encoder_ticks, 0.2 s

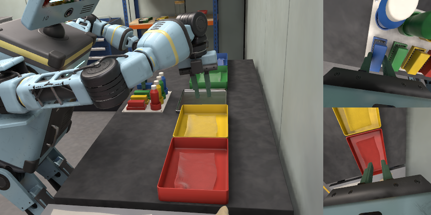R joints 123 19 -77 72 -94 103 -35, 604 -116 259, 13 -1 -99, 99 -4 13, 24. L joints 75 110 -72 121 91 -67 10, 280 543 58, -1 1 -100, -4 -100 -1, 29. Torso joints 415. Base. Camera 632 -1043 618, -16 91 -39, 99 13 -8
3451,2269,1168,2872,978,3215,1648,24,2906,3299,1231,3422,3079,1289,2167,29,415,0,0,2048

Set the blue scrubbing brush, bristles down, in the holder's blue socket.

3451,2269,1168,2873,978,3215,1648,24,2905,3298,1229,3419,3078,1291,2159,22,415,0,0,2048
